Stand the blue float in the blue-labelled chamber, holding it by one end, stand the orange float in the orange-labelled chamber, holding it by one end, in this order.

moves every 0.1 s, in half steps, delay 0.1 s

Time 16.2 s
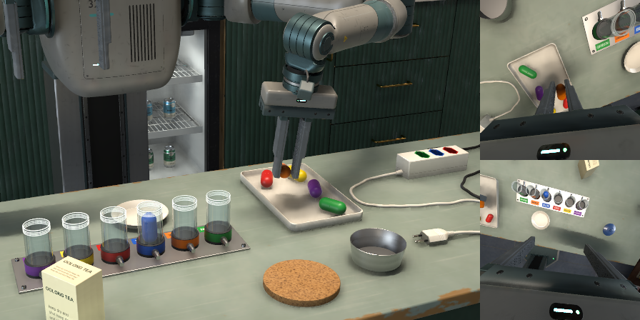C522 R429576535500600500411500455128e355546519 L522627555489599502401489490024e578564623

L452450460455520508500
L450454458455520508500
L448458458453520510500
L446462457453518510500
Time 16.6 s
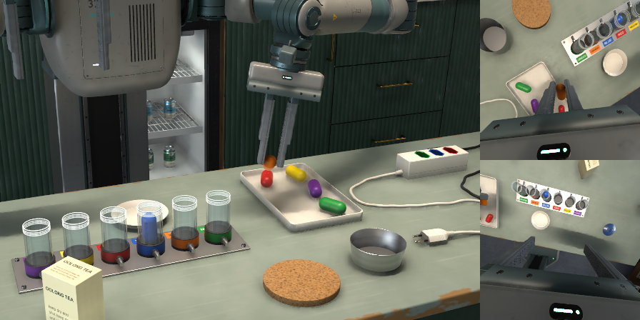C522 R429576535500600500411500455128e355547519 L514620548484596478401484504024e580564626

L445464455453518510500
L443468455455518508500
Re502500500 L443468453455518508500e503526508
L443472453455518508500e501530504
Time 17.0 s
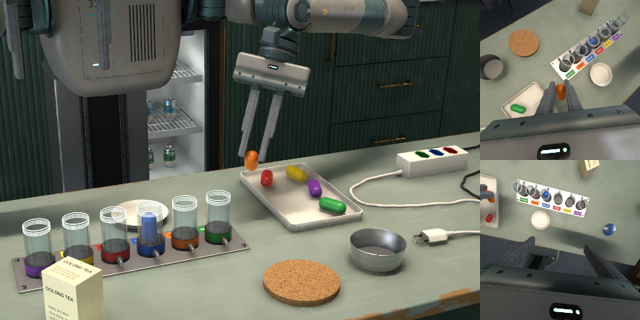C522 R429576535500600500411500455128e355546519 L505614540476586456403483519024e581568628

L441474453453520508500
L441476453453520508500
L441480453453520508500
L441482451453518508500
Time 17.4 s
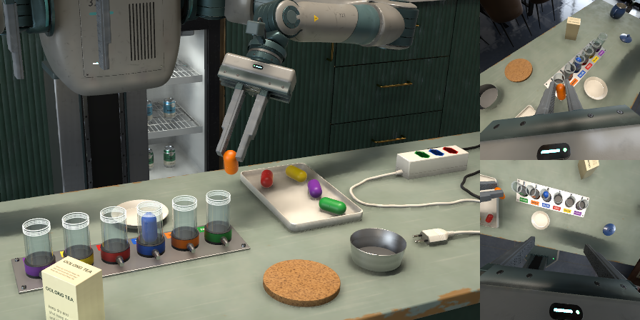C522 R429576535500600500411500455128e355546519 L495611531466571438407486534024e581574628

L441484451453518508500
L439486452453518508500
L439490452453518508500
L441496453455518508500
